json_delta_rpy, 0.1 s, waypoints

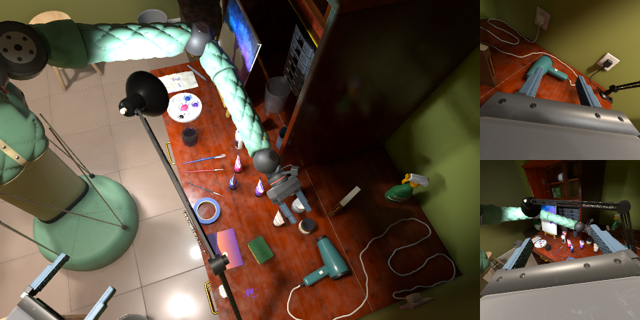R 650 -7 1238, -14 99 -7, 99 14 7, 110. L 911 494 902, 92 -27 -29, -22 -96 19, 64. Camera 890 104 1877, -23 38 -89, 78 62 6

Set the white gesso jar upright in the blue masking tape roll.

{"right": {"position": {"x": 0.0, "y": -0.3, "z": 0.1}, "rotation": {"roll": 0.1, "pitch": -0.1, "yaw": 0.0}}, "left": {"position": {"x": -14.5, "y": 36.7, "z": -28.8}, "rotation": {"roll": 7.3, "pitch": 7.9, "yaw": 9.4}}}
